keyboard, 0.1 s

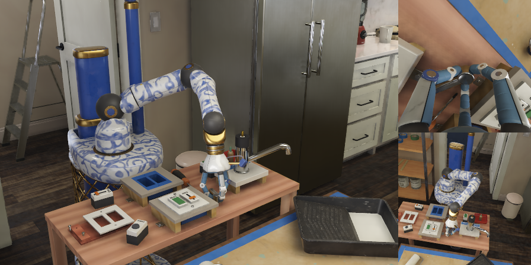R 60 766 1367, 6 97 -21, -69 -11 -71, 23, tips 0 -16 146, 17 10 145, -19 12 146. Base. Camera 787, 0 36 93, 100 1 0

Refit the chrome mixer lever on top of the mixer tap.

> r5 x15 thumb 0 1 -1 middle 1 -1 -1
